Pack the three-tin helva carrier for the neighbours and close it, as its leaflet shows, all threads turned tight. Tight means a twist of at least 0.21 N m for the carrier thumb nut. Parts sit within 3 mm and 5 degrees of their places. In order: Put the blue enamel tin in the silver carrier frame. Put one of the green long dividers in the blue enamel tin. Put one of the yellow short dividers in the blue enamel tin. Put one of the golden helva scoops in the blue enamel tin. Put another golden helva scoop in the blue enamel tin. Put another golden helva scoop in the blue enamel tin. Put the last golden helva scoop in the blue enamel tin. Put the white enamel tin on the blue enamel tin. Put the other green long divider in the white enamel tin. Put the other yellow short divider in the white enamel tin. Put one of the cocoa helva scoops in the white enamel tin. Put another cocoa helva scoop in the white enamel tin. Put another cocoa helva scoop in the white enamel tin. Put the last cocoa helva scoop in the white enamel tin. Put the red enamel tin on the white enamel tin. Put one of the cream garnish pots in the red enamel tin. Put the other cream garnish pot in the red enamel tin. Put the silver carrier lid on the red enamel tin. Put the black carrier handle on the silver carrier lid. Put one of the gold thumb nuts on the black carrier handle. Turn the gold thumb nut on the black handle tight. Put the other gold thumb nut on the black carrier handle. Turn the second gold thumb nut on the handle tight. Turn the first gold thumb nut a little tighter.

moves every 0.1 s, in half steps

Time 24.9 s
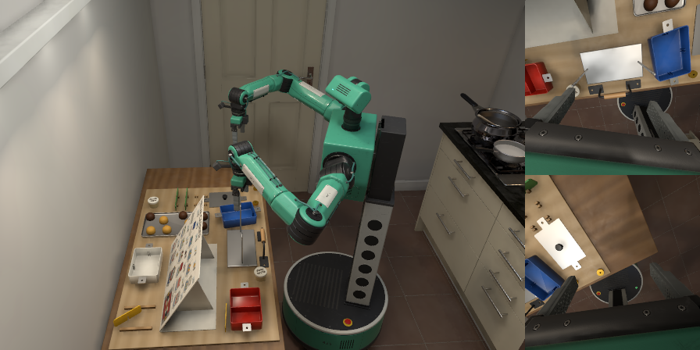C535 R479764702500600500525500597110e536720776 L487760576500600500525500597110e542726504

R504498501 L504498501
R512500514
R527500534
R546502559
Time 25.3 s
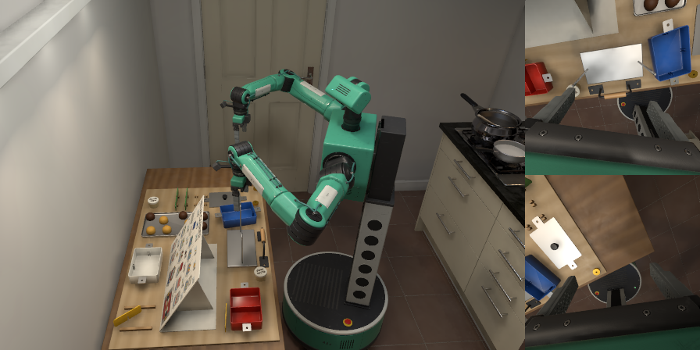C535 R482764707500600500525500597110e538721779 L487760575501600501525499597110e542726504

R564504581
R576506598
R582506604e594516581
R583506607e605516578 L502498501
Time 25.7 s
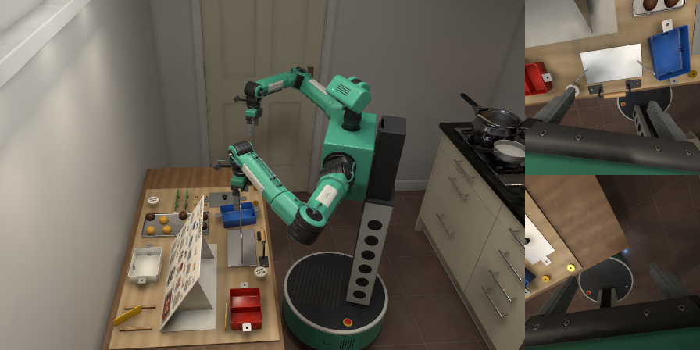C535 R498766727499600500525500597110e555724795 L488760576500600501525499597110e542727504

R583504607e612520571
R585506609e616524563
R585506609e623530556
R585506609e626532547
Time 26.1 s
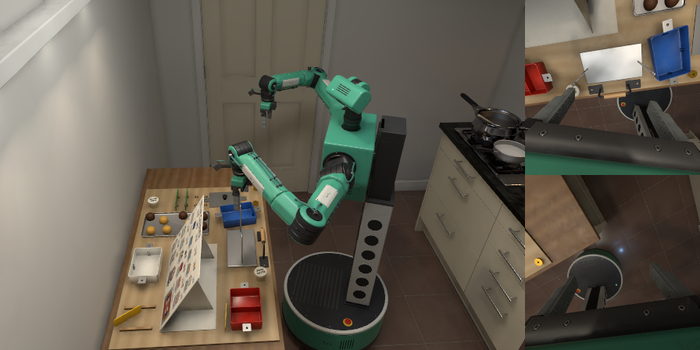C535 R515767750499600500525501597110e581729810 L487760576501600501525499597110e542727504

R582506606e623532535
R574506595e612528523
R565504584e599522513
R553502565
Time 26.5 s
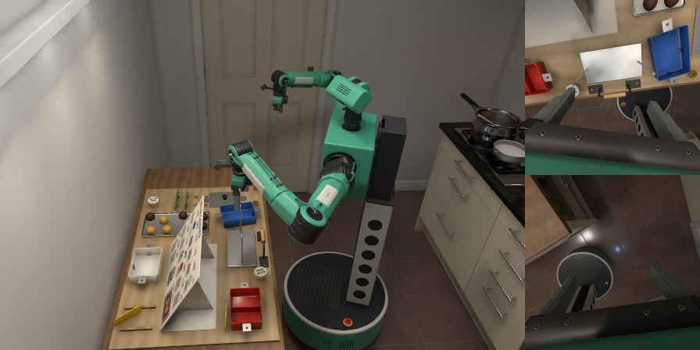C535 R530769770499600500525501597110e606735815 L488760576500600500525499597110e542727504

R539502548
R522500528
R509500511
hold
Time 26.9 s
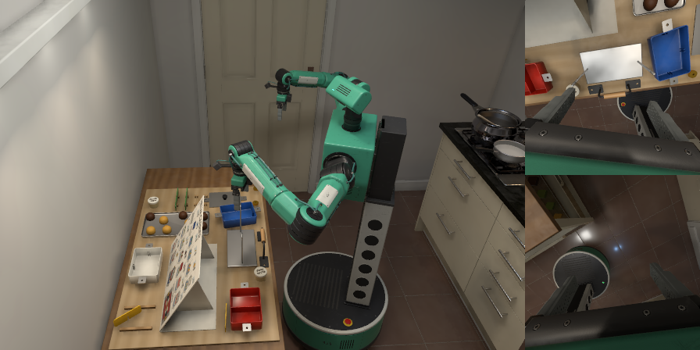C535 R534769775500600500525500597110e614738816 L488760576500600500525500597110e542727505

hold
R503498499
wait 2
R504496499
hold
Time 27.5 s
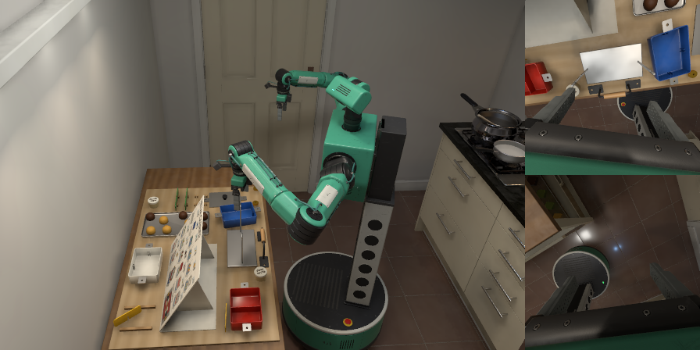C535 R534769775500600500525500597110e614738816 L487760576500600500525500597110e542727505

hold
hold
R502496501e497496501 L502496501e497492501
R502488501e497488501 L502488501e497484501
R503478499e498476499 L503476499e499474502
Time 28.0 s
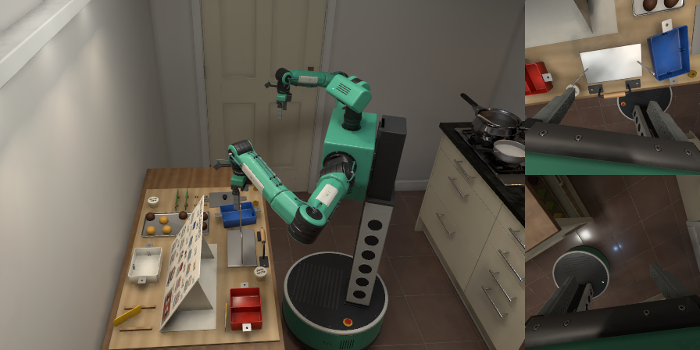C535 R534768775500600500525500597110e615737816 L487759576501600500525500597110e542725505

R503468499e496470499 L503466499e499468502
R503456499e494466500 L503456499e497462503
R503452499e494462500 L502452501e497458503
R502460501e496464501 L502460501e497462501
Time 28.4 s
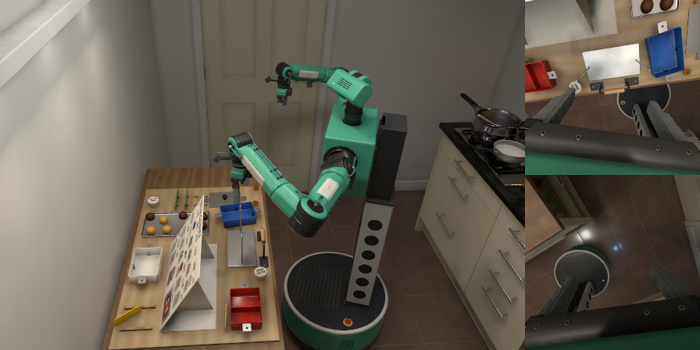C535 R534759775500600500525500597110e614730816 L487751576500600501525499597110e542718505

R502464501e497464501 L503464499e497462501
R503458499e498458499 L503460499e498458499
R503456499e498454499 L503456499e497454501
R503452499e496454499 L503452499e497452501
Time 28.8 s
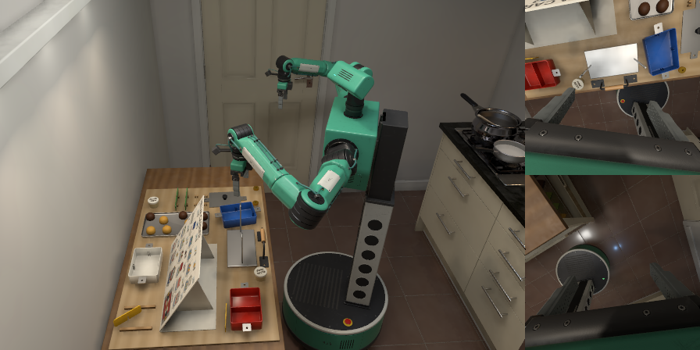C535 R534751775500600500525500597110e614721816 L487742576500600500525500597110e542709505

R502452501e496454499 L503452499e497452501
R502454501e498454499 L502454501e497452501
R502456501e498454499 L502454501e497452501
R503454499e498454499 L503454499e499452502
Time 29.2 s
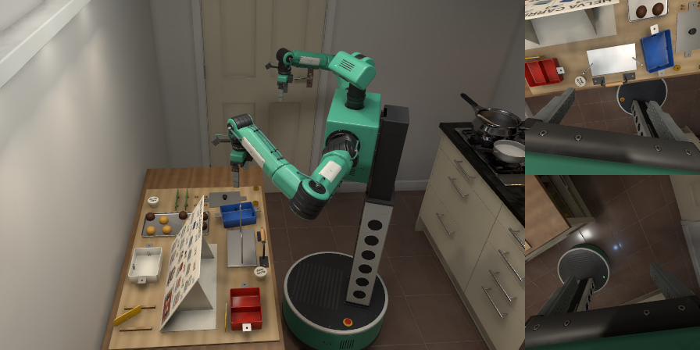C535 R534741775500600500525500597110e614711816 L487732576500600500525500597110e542700505

R503458499e496460501 L503458499e499458502
R503460499e496464501 L504462499e497462501
R503460499e497460501 L503460499e497458501
R502456501e498454499 L502456501e497454501
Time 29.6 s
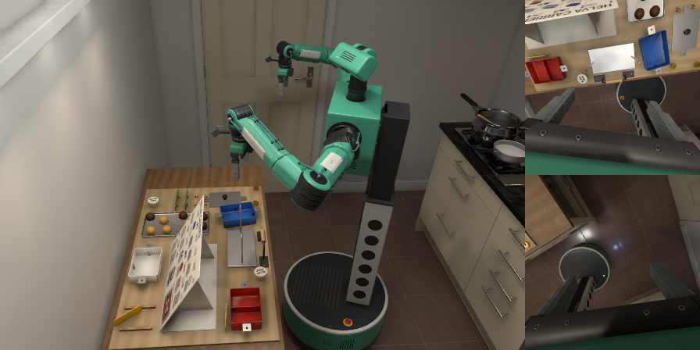C535 R534732775500600500525500597110e614703816 L487724576500600500525500597110e542691505

R504458501e498456499 L502458501e497456501
R503456499e496458501 L503456499e497456501
R503454499e496456501 L503454499e499454502
R503460499e496460499 L503458499e499458502
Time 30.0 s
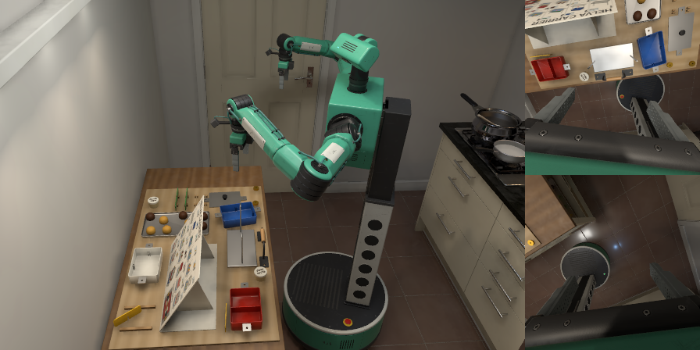C535 R534723775500600500525500597110e614693816 L487715576500600500525499597110e542682505

R502466501e498466499 L504466499e497464501
R503470499e498464499 L503470499e498464499
R503476499e500466500 L502476501e498466499
R504486499 Le500478500
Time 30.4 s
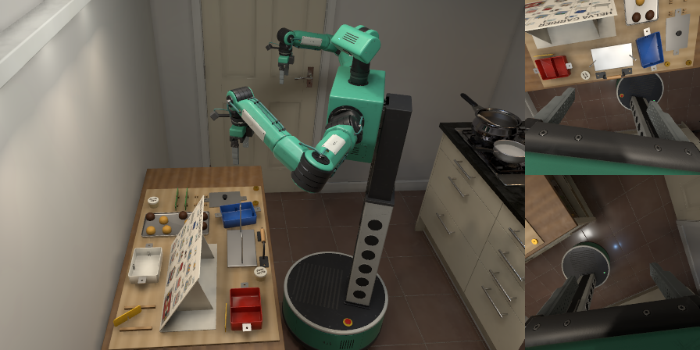C535 R534717775500600500525500597110e615686816 L487708576500600500525500597110e542675505

L504496499
R502498501
hold
hold
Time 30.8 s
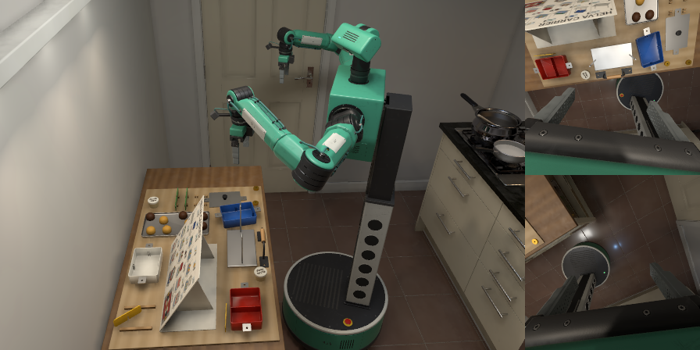C535 R534717775500600500525500597110e615686816 L488708576501600500525500597110e543674504

L501500503500500500460
L501518515500500500460e486502506
L500542532500498500460e475502511
L498568552500494500460e467490517
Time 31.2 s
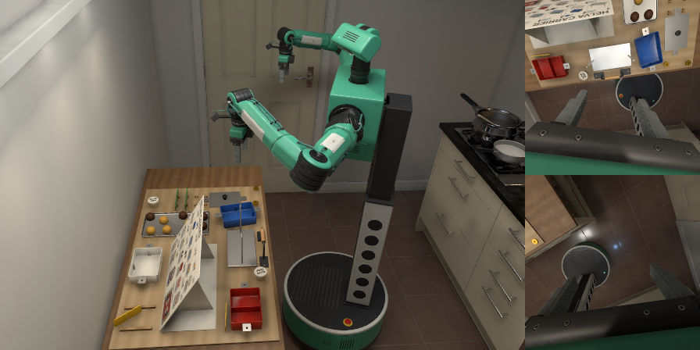C535 R534717775500600500525500597110e615686816 L487713579501600500524500597066e540674505

L495586568499490502460e454484525
L496600578499484502473e438488535
L497606583502480501500e428486546
L496608585502478501500e421480557
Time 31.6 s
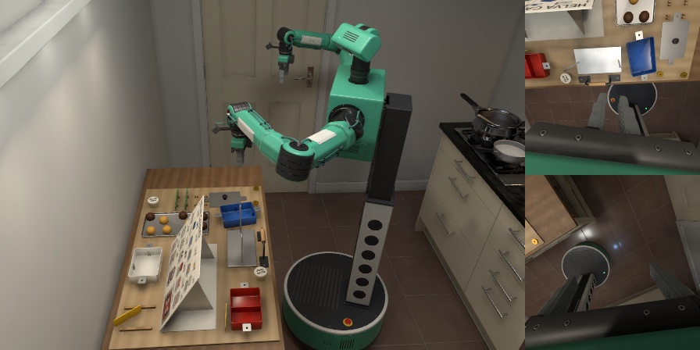C535 R534717775500600500525500597110e615686816 L486733595500600500513500599018e528671513

L495608582502476501500e412492571
L497608583502476501500e409520574
L497610583501476503500
L497610583501474503500
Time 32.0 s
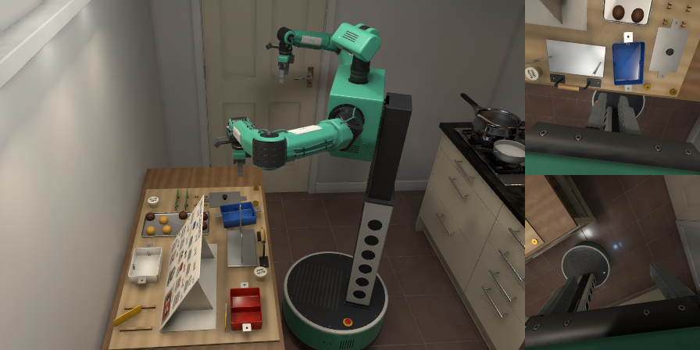C535 R534717775500600500525500597110e615686816 L484756612500600499496501600018e509673528

L494608584502476501500
L495606582502478501500e425540598
L496606578501480503500e434546603
L498598566501484503500e449550589
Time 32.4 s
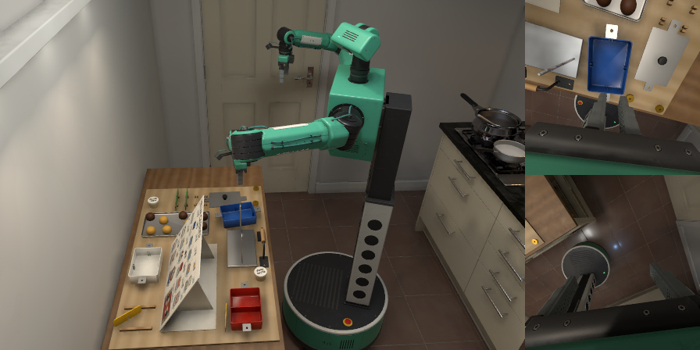C535 R534717775500600500525500597110e615685816 L483780630500600499479501598018e493681549

R503498497 L498584552502490501500e464552573
Re496500501 L498564533
L499548516
L500524506
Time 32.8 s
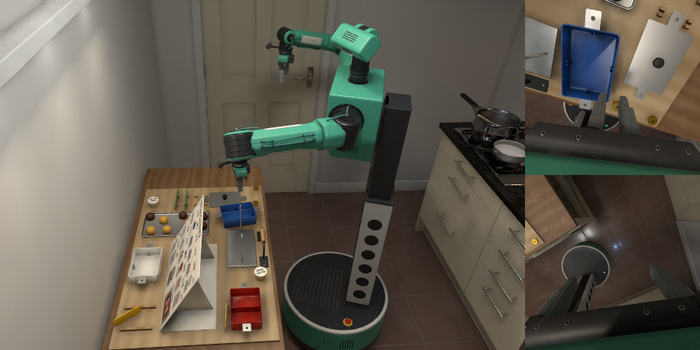C535 R534717775500600500525500597110e615686816 L482794638500600500475500597018e487689561

hold
L501498498
L501498498500498500500
hold
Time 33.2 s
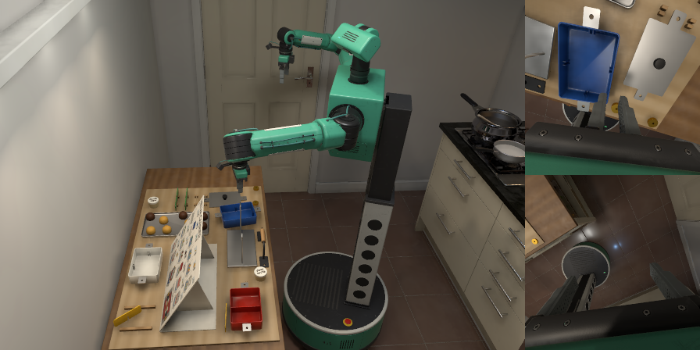C535 R534717775500600500525500597110e615686816 L482796638500600500474500597018e487690561

hold
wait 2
L501498496
L502496494
hold
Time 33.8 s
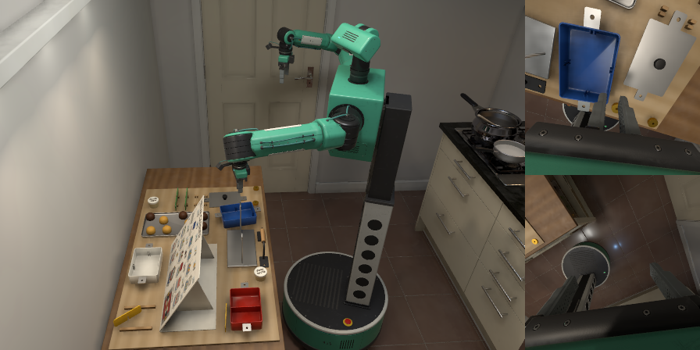C535 R534717775500600500525500597110e615686816 L482795638500600500474500597018e487690561

L503498497
hold
hold
L501518498
L501542496
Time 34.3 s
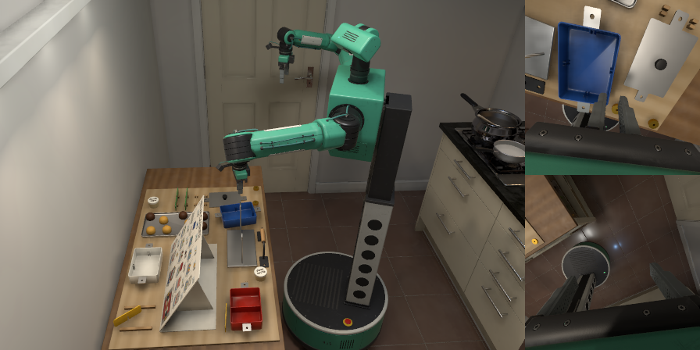C535 R534717775500600500525500597110e615686816 L482798638500600500474500597018e487691561

L504564495e498548508
L504574495e503574503
L503574497502500501500
L501566496
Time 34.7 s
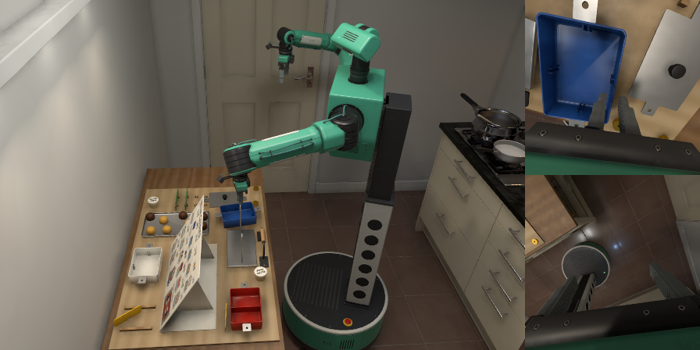C535 R534717775500600500525500597110e615686816 L482814637500600500474500597018e487704562

L501550498
L503536499
L503518499
L501506498
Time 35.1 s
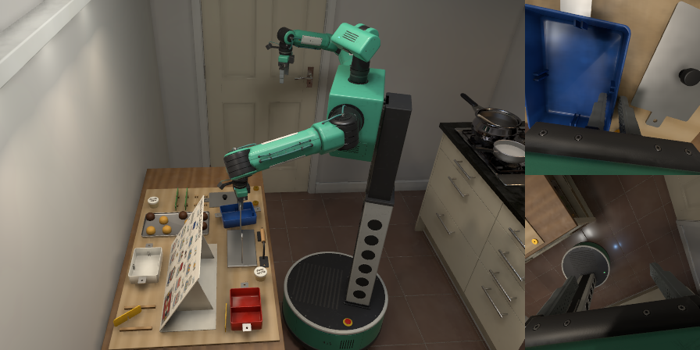C535 R534717775500600500525500597110e615686816 L482820637500600500474500597018e488710564

hold
hold
L503498499500500500482
hold
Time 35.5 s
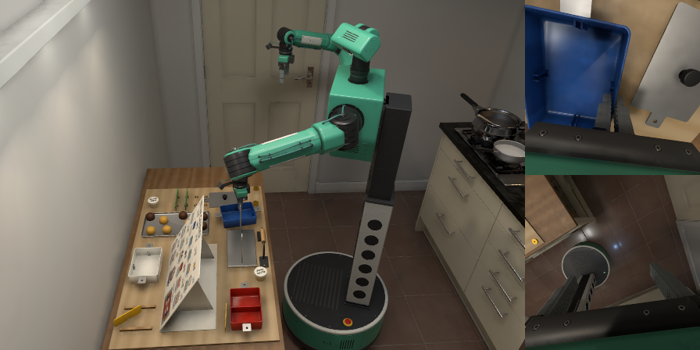C535 R534717775500600500525500597110e615686816 L482821637500600500474500597002e488710564

hold
hold
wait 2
L501474498
L501448498e497464489
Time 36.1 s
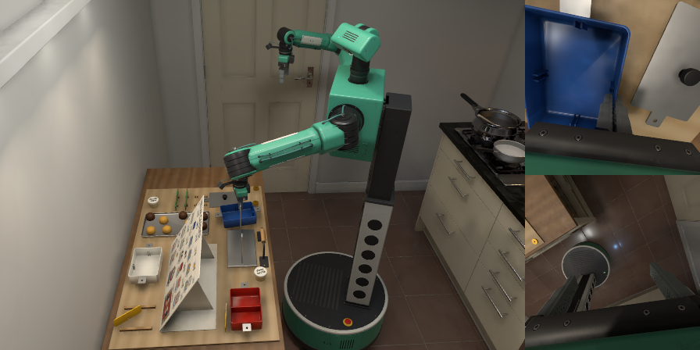C535 R534717775500600500525500597110e615686816 L482819637500600500474500597002e488709563

L501418498499494502500
L503398497499488502500
L503380497500476500500e508438469
L503374497499466497500e507434471
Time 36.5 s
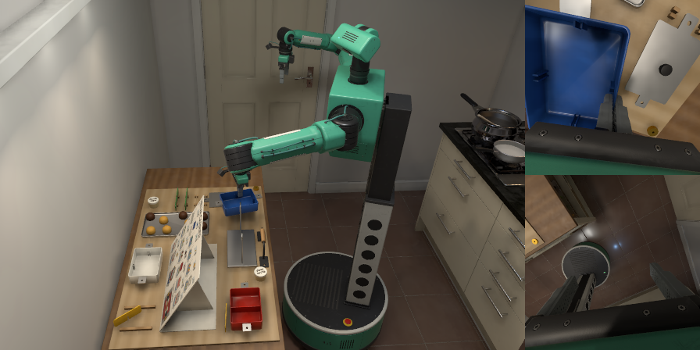C535 R534717775500600500525500597110e615686816 L483799637499600501465499594002e489697557

L501370498498456499500e510434474
L501372498500450500500e514438477
L501372496500448500500e516440478
L504370493500444500500e519442474
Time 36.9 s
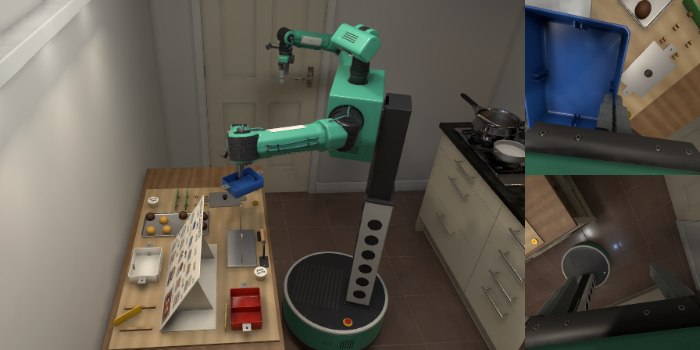C535 R534717775500600500525500597110e615686816 L482772637499600500435499576002e492683551

L507374477500442500500e527444462
L514386456500440500500e538452447
L524408426499442497500e554468425
L530436398499442497500e570486405
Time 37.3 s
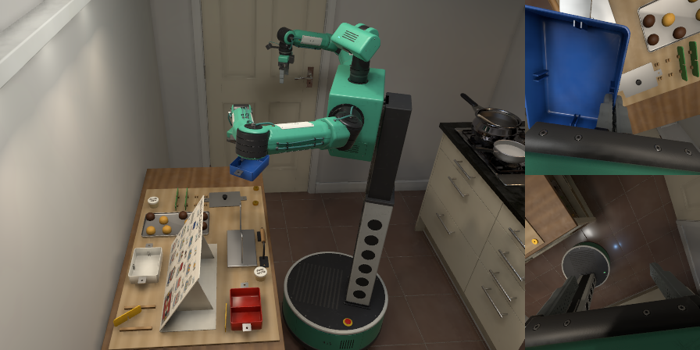C535 R534717775500600500525500597110e615686816 L485748629499600500409499542002e500673539

L534464381500446500500e587508393
L536486375500450500500e597526395
L536500375498456499500e603540401
L534508381498462499500e608546411
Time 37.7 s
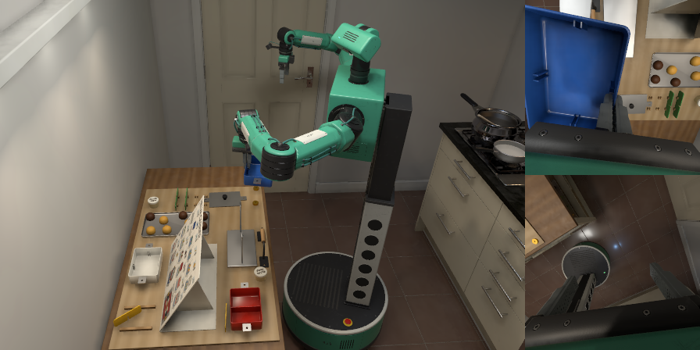C535 R534717775500600500525500597110e615686816 L493743604499600501400499506002e521678516

L530518398498474499500
L523528421499486497500
L515536452499494497500
L507536477
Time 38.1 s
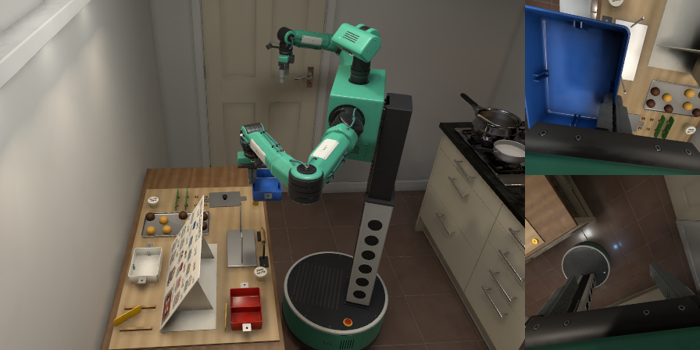C535 R534716775500600500525500597110e615686816 L498749587500600501400500492002e539687504

L502522492
hold
hold
hold
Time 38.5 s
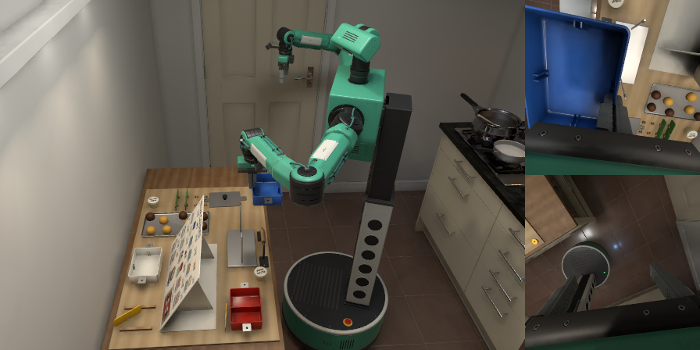C535 R534717775500600500525500597110e614686816 L498752586500600500400500492002e539688504

hold
L502498501
hold
L504498501
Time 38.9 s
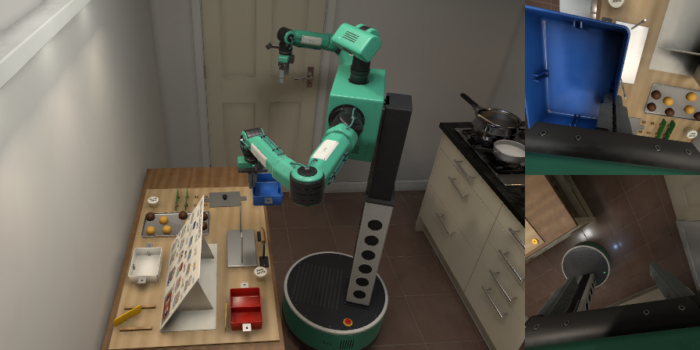C535 R534717775500600500525500597110e614686816 L498752586500600500400500492002e539688504

L504498501
hold
hold
L487512494
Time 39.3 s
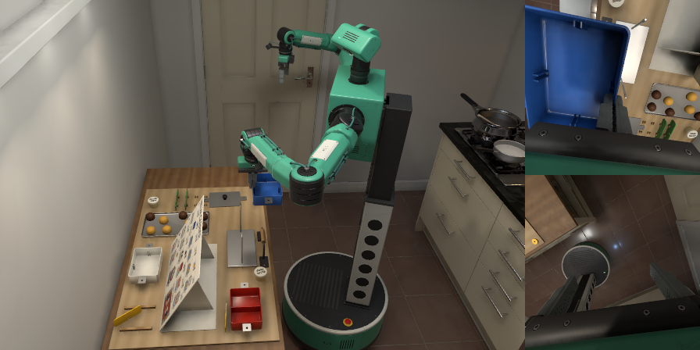C535 R534717775500600500525500597110e614686816 L497752587500600500400500492002e539688504

L470528490
L450544484
L437554482
L431562480500498500500e462494521
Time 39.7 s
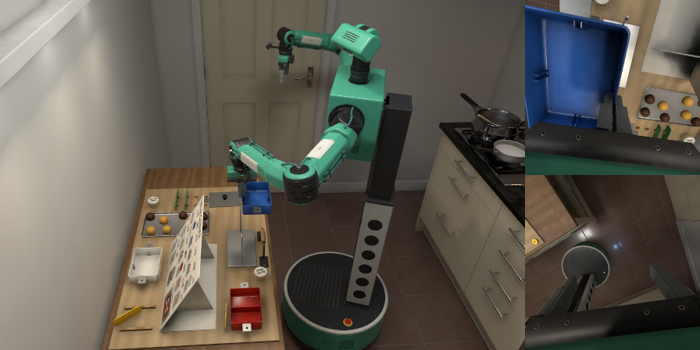C535 R534717775500600500525500597110e614686816 L486763583500600500400500492002e535688506

L431566480
L443564482
L460564487
L477554493
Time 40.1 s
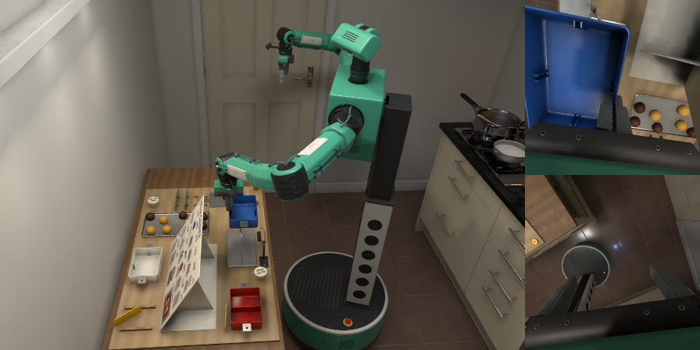C535 R534717775500600500525500597110e615686816 L475777580500600500400500492002e527688511

L490546497
L498534499
L501524498e490516505
L503512499
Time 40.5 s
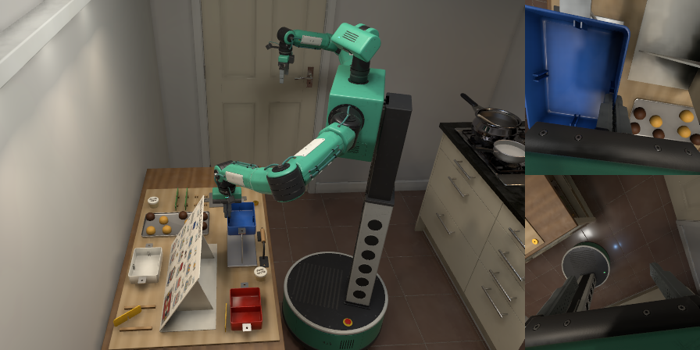C535 R534717775500600500525500597110e615686816 L473785579500600500400500492002e525691512

hold
hold
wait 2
L502498501
L499498502499500497500
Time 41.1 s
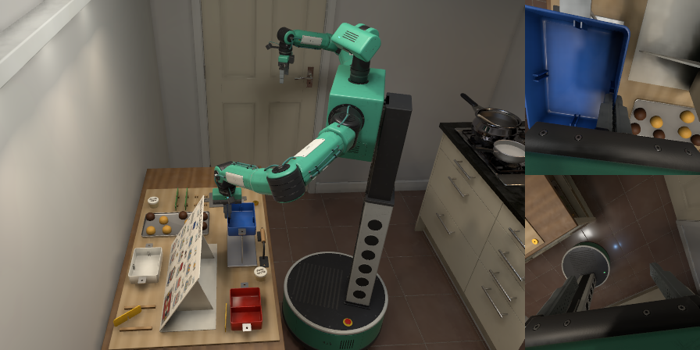C535 R534717775500600500525500597110e615686816 L473785579500600500400500492002e525692512

L500502500
L502508501
L504512501
L503512499
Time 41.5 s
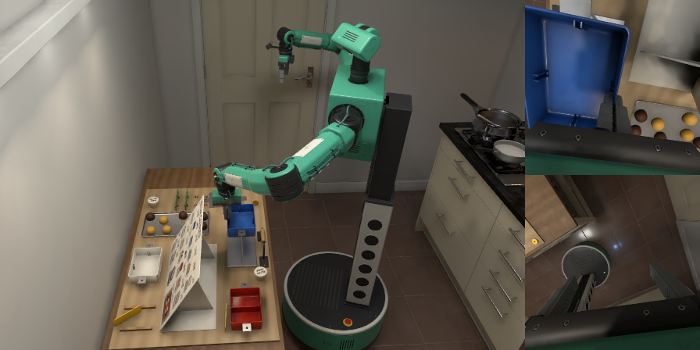C535 R534717775500600500525500597110e615686816 L473787580501600500400501492002e523692513

L503506499
hold
hold
hold
L503516499
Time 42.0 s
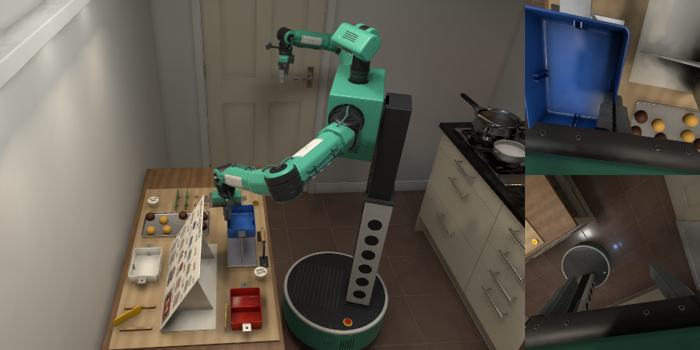C535 R534717775500600500525500597110e615686816 L473788580501600499400501492002e523693513

L503532499
L503526499
L503508499502500501500
hold
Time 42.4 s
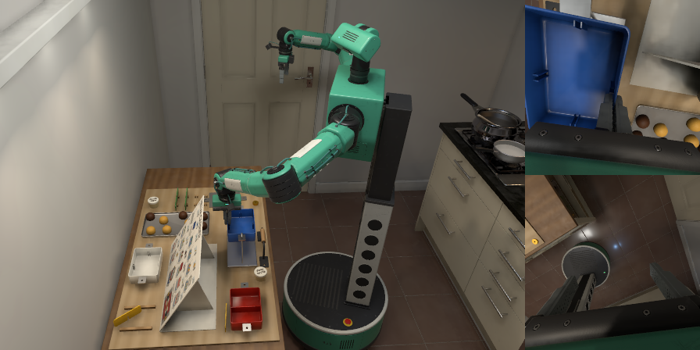C535 R534717775500600500525500597110e615686816 L473793579500600500400500492002e522694514

L504496499500500500500
L502500501
L502518501
L502540501
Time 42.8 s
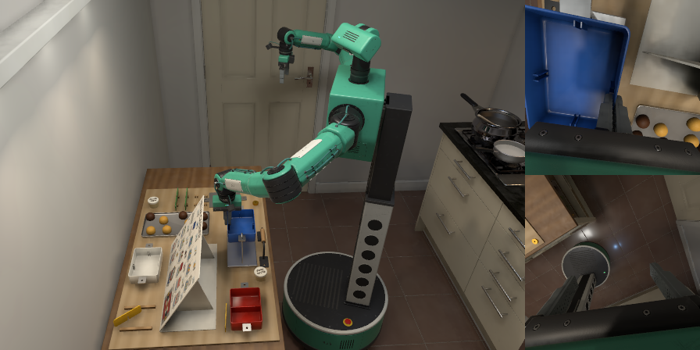C535 R534717775500600500525500597110e615686816 L473795579500600500400500492002e521695515

L502560501
L503568499
L504566499
L503556499
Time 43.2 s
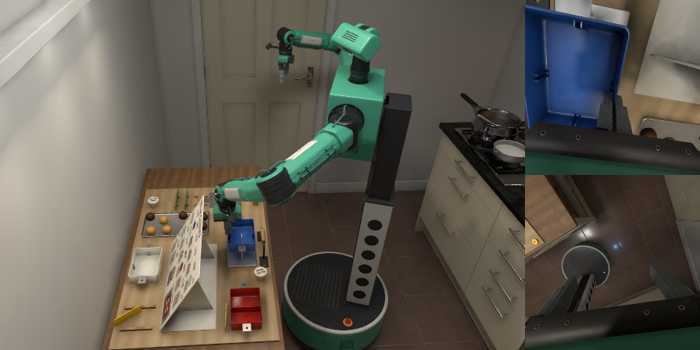C535 R534717775500600500525500597110e615686816 L473809579500600500400500492002e517700518

L502542501
L502528501
L502520501
L504514501
